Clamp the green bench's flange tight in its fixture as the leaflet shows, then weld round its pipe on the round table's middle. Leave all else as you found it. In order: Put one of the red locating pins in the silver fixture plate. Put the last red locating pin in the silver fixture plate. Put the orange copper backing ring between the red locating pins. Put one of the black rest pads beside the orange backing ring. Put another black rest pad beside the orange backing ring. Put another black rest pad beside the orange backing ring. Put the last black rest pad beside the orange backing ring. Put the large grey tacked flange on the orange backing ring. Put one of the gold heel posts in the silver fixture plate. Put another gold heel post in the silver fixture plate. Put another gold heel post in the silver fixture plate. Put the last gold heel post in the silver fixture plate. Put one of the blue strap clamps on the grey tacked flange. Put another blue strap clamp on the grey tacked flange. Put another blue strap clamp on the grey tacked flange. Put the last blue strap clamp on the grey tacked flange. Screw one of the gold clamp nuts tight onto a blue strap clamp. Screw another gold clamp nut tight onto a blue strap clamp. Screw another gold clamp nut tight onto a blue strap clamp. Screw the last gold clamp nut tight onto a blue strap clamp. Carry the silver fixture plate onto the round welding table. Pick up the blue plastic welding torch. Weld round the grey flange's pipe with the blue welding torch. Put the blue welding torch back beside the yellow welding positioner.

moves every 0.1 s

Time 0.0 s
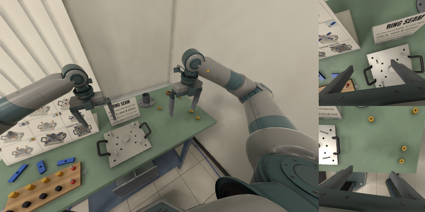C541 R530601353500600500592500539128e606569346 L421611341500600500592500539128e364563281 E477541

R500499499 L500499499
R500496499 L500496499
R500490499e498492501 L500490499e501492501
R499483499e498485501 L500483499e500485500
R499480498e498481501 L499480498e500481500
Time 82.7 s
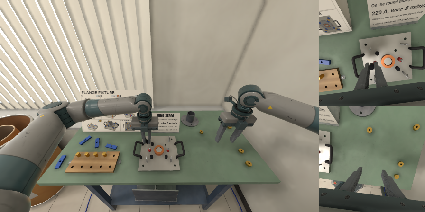C536 R583617336500600500600500500066e651564286 L484631344499600500600501501016e398569329 E500535

L568500517
L565504517e565500517
L555518514
L541531511
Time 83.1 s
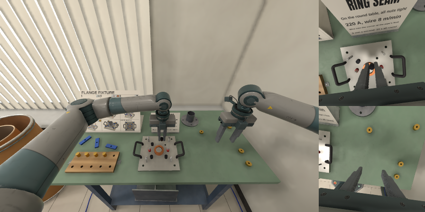C536 R583617336500600500600500500066e650564286 L504634349499600500600501501016e419570335 E500535

L524535506
L510531503
L502519500
L499510499
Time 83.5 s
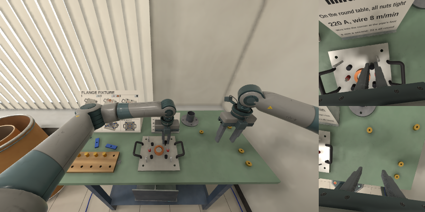C536 R583617335500600500600500500066e650564286 L508643350500600500600500501016e425576335 E500535

hold
hold
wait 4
L498498499
L497498499
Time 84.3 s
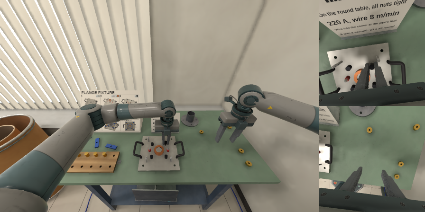C536 R583617336500600500600500500066e650564286 L508644350500600500600500501016e425576335 E500535

hold
L498499499
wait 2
L499500499
L499503499
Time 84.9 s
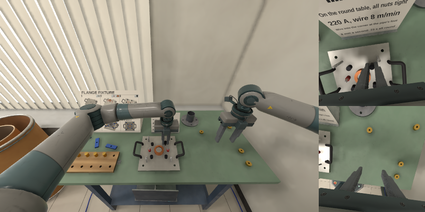C536 R583617336500600500600500500066e650564286 L508644350500600500600500501016e424576335 E500535

L499505499
L499506499
L499506499
L499506499
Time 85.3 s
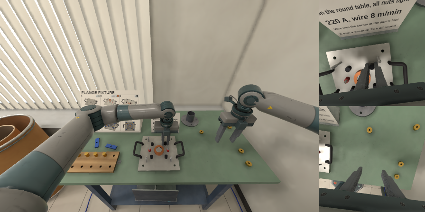C536 R583617336500600500600500500066e650564286 L508646350500600500600500501016e424577335 E500535

L499507499
L499507499
L499505499
hold
L499502499
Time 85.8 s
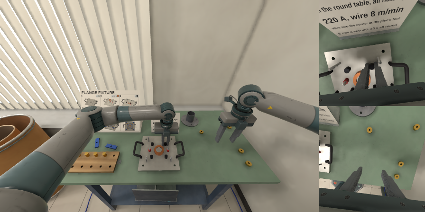C536 R583617336500600500600500500066e650564286 L508648351500600500600500501016e424579335 E500535

hold
hold
L499499499
hold
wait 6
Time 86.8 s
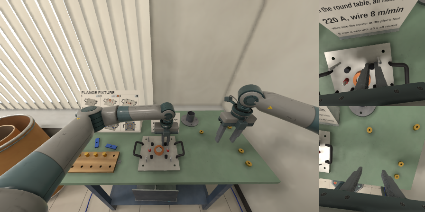C536 R583617336500600500600500500066e650564286 L508647350500600500600500501016e424579335 E500535

R497493505500500500503 L499499499500500500515
R495488513500500500504 L499499499500500500509
R490488529 L499500499
R485492544
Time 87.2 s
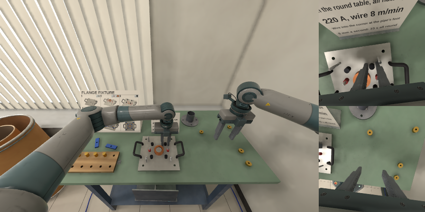C536 R582615339499600500600501500070e648563289 L508647351500600500600500501025e424579335 E500535

R481496557 L499492499
R479498564501500499503 L499480499
R478499567501500499500 L500461499
R478499568 L499446498
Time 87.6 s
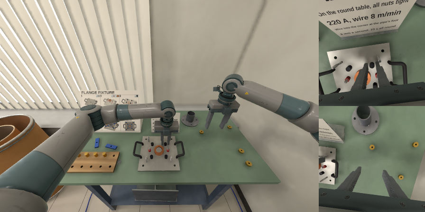C536 R576614358500600499600500500073e638564303 L508643350500600500600500501025e424576335 E500535

R478499568 L498435499
R478499568501500500503 L493431498
R478499569 L482434496e487460502
R478500569e445491539 L468441494
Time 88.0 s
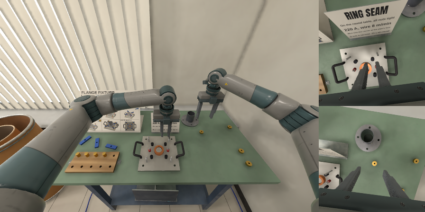C536 R569614380499600499600501500076e623563317 L506622350500600501600500501025e423564336 E500535

R478502568502500499500e440492538 L452457491
R479506566e437490536 L440471489
R482521556e441501530 L432486487
R486533544e450511522 L430494487
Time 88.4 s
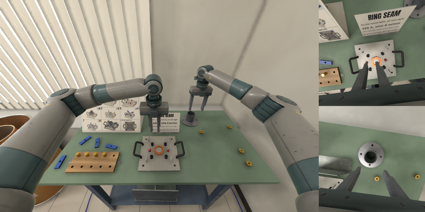C536 R563616401499600499600501501076e604560328 L490611347500600501600500501025e407557333 E500535

R492536528e466515513 L429497487
R496532514 L429499487
R499520505 L429499486
L429499486
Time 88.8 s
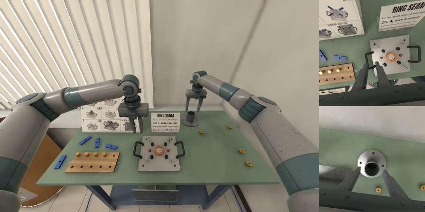C536 R561627408500600499600500500076e596565331 L468611343500600501600500501025e386558323 E500535

L429500487
L428500487
R500500499 L429500488
L429499487
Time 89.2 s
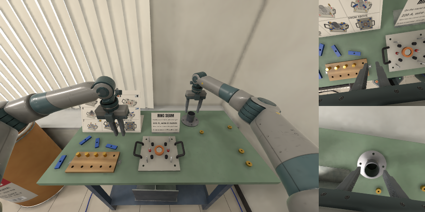C536 R561628409500600500600500500076e597565331 L445611340500600501600500501025e367559310 E500535

L430499487
L431500487
L437504488
L446510490
